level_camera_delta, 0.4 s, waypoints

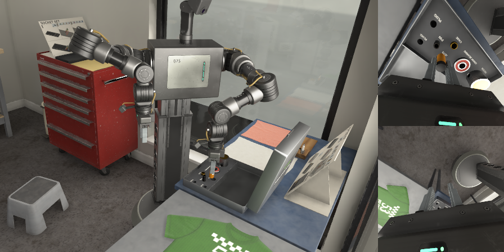R -150 683 1204, 0 100 0, -29 0 96, 34. L 162 837 1220, 0 100 0, 8 0 100, 22. Base. Camera 916, 3 45 89, 100 -7 0

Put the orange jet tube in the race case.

R501501501 L502500500500499500494 B500500500
